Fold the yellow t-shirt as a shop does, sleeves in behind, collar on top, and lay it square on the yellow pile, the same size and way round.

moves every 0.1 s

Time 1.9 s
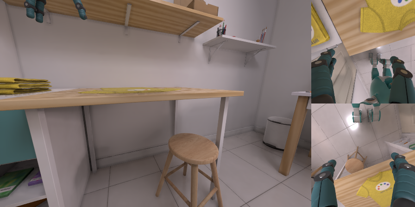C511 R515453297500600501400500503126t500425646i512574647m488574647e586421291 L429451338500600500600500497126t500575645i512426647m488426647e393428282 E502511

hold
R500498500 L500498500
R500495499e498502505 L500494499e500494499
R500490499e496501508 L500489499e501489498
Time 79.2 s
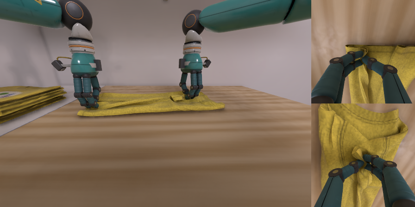C522 R533533346503600494537493408000t500493643i512507645m488507645e588472300 L451534327501600493491507599000t500506642i512493645m488493645e391470286 E500522

R499499502502500501500t500496501i500503501m500503501 L500499503502500500500t500511503i500491502m500491502
R499499502502500501500t500490503i500509502m500509502 L500500502502500500500t500514503i500489502m500488502
R499499503502500501500t500490503i500509502 L500500502502500500500t500507502i500494501m500494501
R499499503502500501500t500488502i500512501m500512501 L500499503503500500500t500506500i500494500m500494500
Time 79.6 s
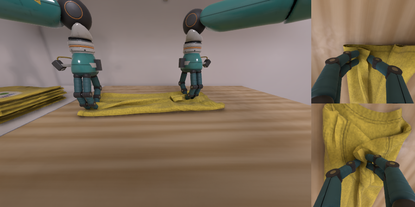C522 R532533347501600497538496407013t500485645i512514646m488514646e589472300 L451534329500600496491504600019t500519646i512483647m488483647e391470286 E500522

R499499502502500501500t500495501i500505501m500505501 L500498503503500500500t500503500
R499499502502500501500t500493500i500508500m500508500 L500498503502500500500t500505500i500494500m500494500
R500498503502500501500t500497500i500504500m500504500 L500498502502500501500t500503500i500496500m500496500
R499497503t500493500i500507500m500507500 L500497502t500506500i500494500m500494500
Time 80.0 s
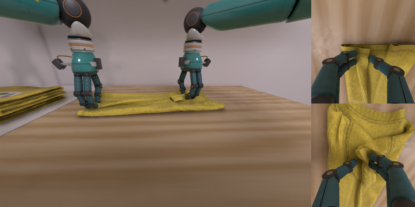C522 R532532348500600499538500407027t500478646i512522646m488521647e590472300 L451533330500600500491500600028t500523646i512478647m488478647e391470286 E500522

R499495502501500500500 L499496502t500504500
R499493501 L499494502
R500491500 L500491501
R500488500 L500488500
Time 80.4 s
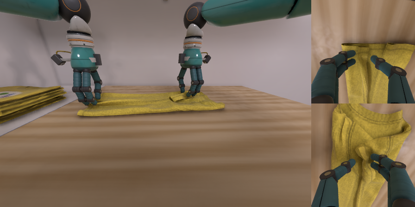C522 R531528349500600500538500407036t500473646i512526647m488526647e589471300 L451529330500600500491500600035t500527646i512474647m488474647e391468286 E500522

R500487500 L500487500
R500491500 L500491500
hold
hold
hold
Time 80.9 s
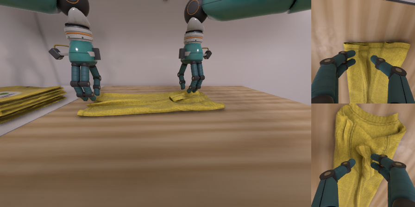C522 R531525349500600500538500407036t500473646i512526647m488526647e589469300 L451526330500600500491500600036t500527646i512474647m488474647e391467286 E500522

R498501498 L501501500501500500500
R490503488503497501500e505498498 L501504498504499500500
R484506479507494503500 L502508496507499500500
R489510481509493504500 L501511494509499501500
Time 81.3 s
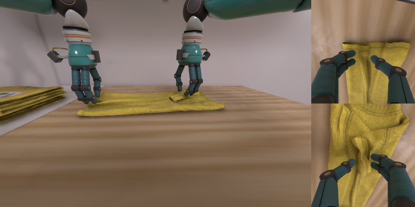C522 R527527343497600507543508410036t500473646i512526647m488526647e592469299 L451529330499600507490493599036t500527646i512474647m488474647e389467285 E500522

R498513489508494504500 L501513493509499501500
R502512496 L501512495
R501509499501499501500 L500509499
R499505503 L499505503
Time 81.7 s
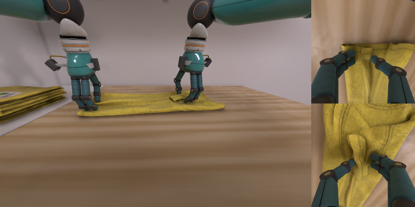C522 R527532342494599512546514413036t500473646i512526647m488526647e597472297 L451533328498599513490487599036t500527646i512474647m488474647e388469283 E500522

R498502505 L499502506
R496500508 L500500509
R494500510 L499499511
R494500511 L499500512501500500500
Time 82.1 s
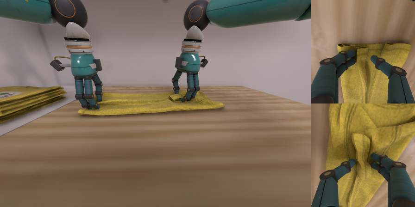C522 R525532345494599512546514412036t500473646i512526647m488526647e594472298 L451533332498599513490487599036t500527646i512474647m488474647e389470284 E500522

R494500511 L498500512
R494500510 L498500512
R495500511 L499500513
R494500511 L499500513
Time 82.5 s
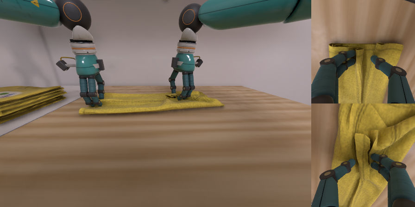C522 R523532350494599512546514412036t500473646i512526647m488526647e589473300 L450533338499599514490486598036t500527646i512474647m488474647e390470285 E500522

R494500511 L499499512
R494499511 L499498512
R495498510 L499498512
R495496509 L499496510
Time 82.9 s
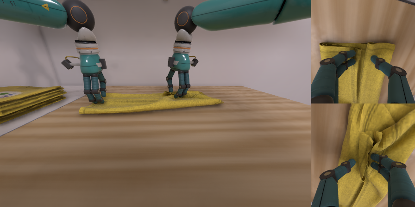C522 R520531354494599512546514413036t500473646i512526647m488526647e585473302 L450533343499599514490486598036t500527646i512474647m488474647e392471287 E500522

R496492508 L499492508
R497486505 L499486506
R499483502 L500483503
R500488501 L500488501e501491501
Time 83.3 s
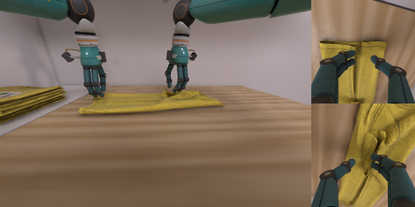C522 R519525356494599512546514413036t500473646i512526647m488526647e582470302 L450527345499599514490486598036t500527646i512474647m488474647e393469288 E500522

hold
L499500500
R499499500
hold
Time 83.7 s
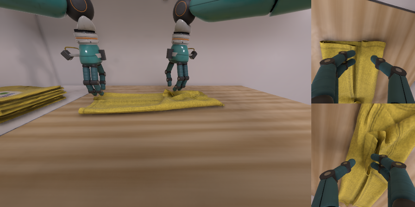C522 R519525356494599512546514413036t500473646i512526647m488526647e582470303 L450526345499599514490486598036t500527646i512474647m488474647e393467288 E500522

hold
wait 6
R502499499501501501500t500501500i500499500e506496498 L502500497
R505498497503502502500m500499500 L504500494
R508497495505504502500t500505499i500497499m500496499 L505499491
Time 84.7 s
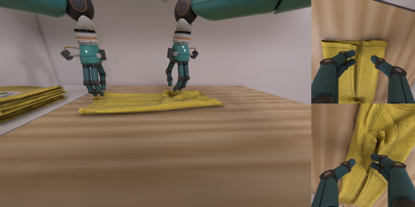C522 R520524356492599514545516412035t500473646i512526647m488526647e585469302 L450526344499599514490486598036t500527646i512474647m488474647e393467288 E500522

R510497494507506502500t500503500i500497500m500497500 L506499488
R511496494508506502500t500505499i500496499m500496499 L507499487
R511496493507506503500t500502500i500498500m500498500 L508499487
R510496493507506503500t500504499i500498499m500497499 L508499487
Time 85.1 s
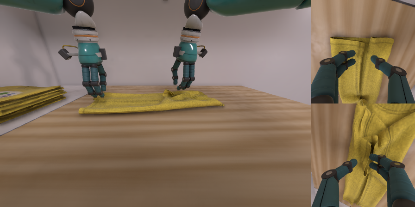C522 R524523353490596526536527411027t500478645i512522646m488522646e594468298 L453526338498599514489486598036t500527646i512474647m488474647e393467287 E500522

R510496494507506503500t500508498i500495499m500494499 L507500487
R510497494507506503500t500501500i500500501m500499500 L507500487
R510497494507506502500t500505499i500496500m500496500 L507499487
R508497495506505502500t500497502i500499501m500500501 L506499489
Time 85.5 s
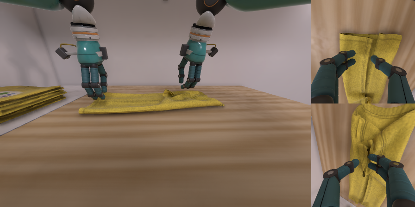C522 R529521351489592537527539412021t500482644i512520646m488519646e602468294 L457525333498599514490486598036t500527646i512474647m488474647e392467287 E500522

R506498496504503502500t500502500i500498500m500498500 L504500493
Rt500497501m500501500 L502500496
Rm500501500
hold
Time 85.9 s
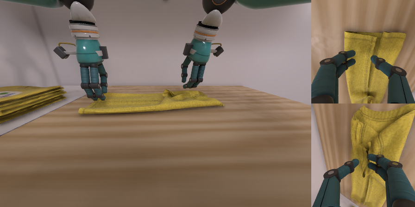C522 R530521350489591541524542413021t500481645i512519646m488518646e605468292 L458525331498599514490486598036t500527646i512474647m488474647e392467287 E500522

hold
R499500502498500499500
R499500504496500499500t500498500i500502500m500501500
R498501507494499498500
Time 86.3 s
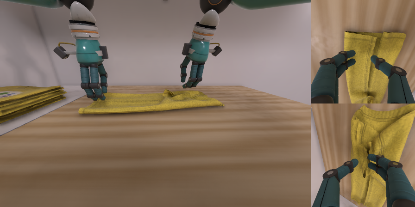C522 R530521351490592537524538411023t500479645i512519646m488519646e603468293 L458525331498599514490486598036t500527646i512474647m488474647e392467287 E500522

R497502509491499497500m500502500
R497504509490499497500t500499500
R497505508490499498500t500499500i500502500m500502500
R497506508490499498500t500499500
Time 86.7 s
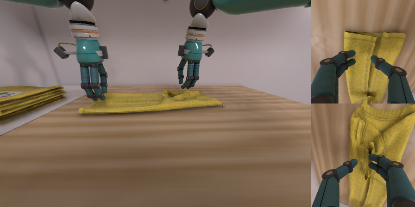C522 R529523355493597523527524407026t500478645i512521646m488521646e596468297 L458525331498599514490486598036t500527646i512474647m488474647e392467287 E500522

R497507508490499497500t500498500i500502500m500502500
R498508507490499497500
R498510506491499497500
R498514505491499497500
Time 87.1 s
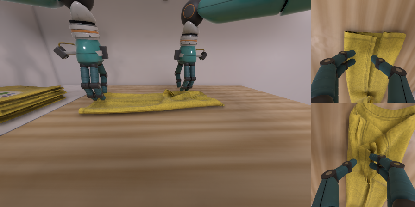C522 R528527357498600508529508405029t500476645i512522646m488522646e586469301 L458525331498599514490486598036t500527646i512474647m488474647e392467287 E500522

R498517505492500498500
R499517504494500498500
R499514503497500499500
R499508502t500505499i500496499m500497499
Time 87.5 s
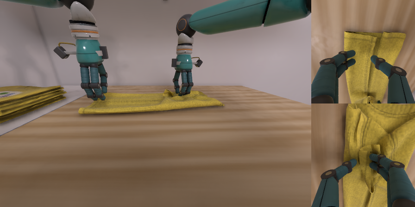C522 R527533359500600500529500404029t500476645i512522646m488522646e579473303 L458525331498599514490486598036t500527646i512474647m488474647e392467287 E500522

R500503502500500500500t500511497i500492498m500492498
Rt500518493i500486496m500486496
R499500502t500522490i500482494m500482494
R499500502t500517493
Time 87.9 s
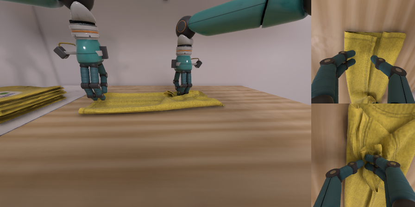C522 R527533359500600500530500404000t500495638i512508642m488509642e578473303 L458525331499599514490486598036t500527646i512474647m488474647e392467287 E500522

R499500502t500508498i500491498m500492498
R499500502t500503501i500496500m500495500
R499500502t500502501m500496500
R500500502
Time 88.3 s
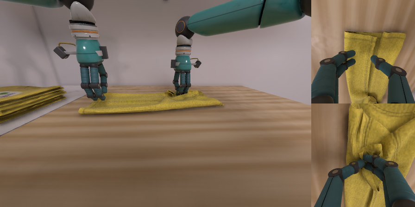C522 R527533360500600500530500404000t500495641i512508644m488509644e577473304 L458525331498599514490486598036t500527646i512474647m488474647e392467287 E500522

R500500502t500500501i500498500m500498500
Rt500498502i500499501m500499501
Rt500496502i500501501m500500501
Rt500496502i500501501m500501501
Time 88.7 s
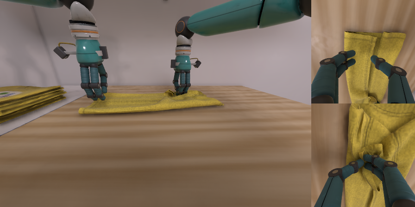C522 R527533361500600500529500404000t500493643i512508645m488509645e577473304 L458525331499599514490486598036t500527646i512474647m488474647e392467287 E500522

Rt500497502
Rt500497502i500502501
Rm500502501
hold
hold
Ri500501501
Rt500499501
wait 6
Rt500503500i500498501m500499501
Rt500505500i500496501m500496501
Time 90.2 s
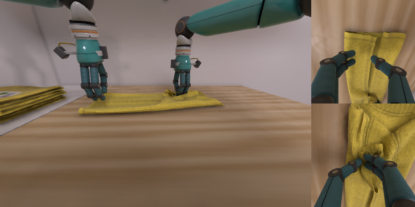C522 R527533361500600500529500404003t500490646i512509647m488511647e577473304 L458525331499599514490486598036t500527646i512474647m488474647e392467287 E500522

Rt500505500i500496500
Rt500505500i500494500m500494500
Rt500505500i500494500m500494500
Rt500506499i500494499m500493499
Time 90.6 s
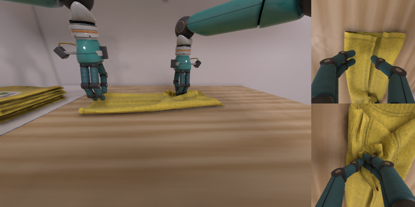C522 R527533361500600500529500404000t500493647i512506648m488507648e577473304 L458525331499599514490486598036t500527646i512474647m488474647e392467287 E500522

Rt500505498i500495498m500495498
R500501501t500515493i500487494m500487494
Rt500524486i500480489m500480489
Rt500527483i500477488m500477488
hold
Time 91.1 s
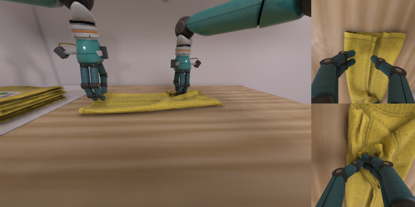C522 R527533361500600500529500404000t500495646i512504647m488506647e576473304 L458525331499599514490486598036t500527646i512474647m488474647e392467287 E500522

hold
hold
R500498499
R500495498
R500492497
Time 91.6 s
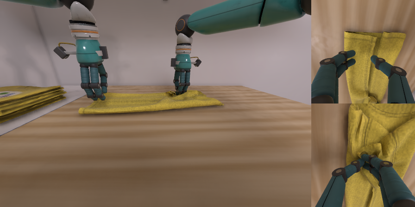C522 R527532360500600500530500404000t500495646i512504647m488505647e577473304 L458525331499599514490486598036t500527646i512474647m488474647e392467287 E500522

R501490496
R502488495e505490500
R502487494
R502487493
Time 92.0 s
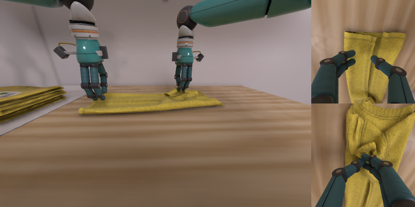C522 R527527358500600500529500404000t500495646i512503647m488505647e580469303 L458525331499599514490486598036t500527646i512474647m488474647e392467287 E500522

R502488493
R501492496
R501497498
hold
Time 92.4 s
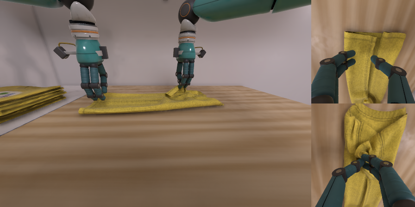C522 R528524356500600500529500404000t500495646i512503647m488505647e582468303 L458525331499599514490486598036t500527646i512474647m488474647e392467287 E500522

hold
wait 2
R500498499 L501503500
R501496498 L503506499
R502494496500501500500 L502508499
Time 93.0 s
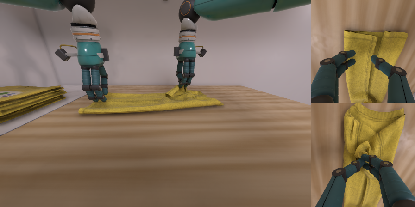C522 R528523355500600500529500404000t500495646i512503647m488505647e582467303 L458527330499599514489486598036t500527646i512474647m488474647e393467287 E500522

R502492494 L501508500
R503490492500502500500 L500509500
R503489490 L500509500
R503489488500502499500 L500508500
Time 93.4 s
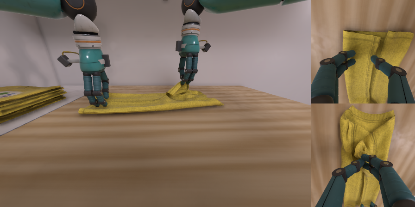C522 R529519351500600500527500404000t500495646i512503647m488505647e586466301 L458531331498599514490486598036t500527646i512474647m488474647e393469288 E500522

R504489488500502499500 L500507500
R503490487500502500500 L500506500
R503491486499503500500 L500505500
R503492485499503500500 L500503500
